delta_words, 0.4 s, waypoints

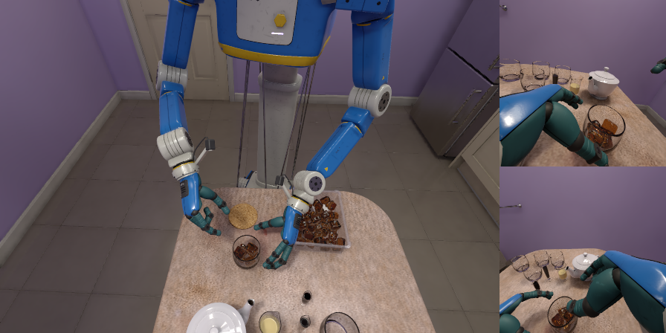R -72 546 321, 68 71 -19, -28 1 -96, 30, tips 15 16 125, 15 78 126, 6 43 74. L 36 666 313, -77 62 -18, -23 0 97, 96, tips 15 11 123, 21 -104 124, 4 -104 125. Base. Camera 740, 0 73 68, 100 0 0

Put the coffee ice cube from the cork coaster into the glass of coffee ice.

R right 0 open 1t500500500i500500500m500500500 L right 42 up 46 away 10 tipaway 0t500500500i500500500m500500500 B500500500
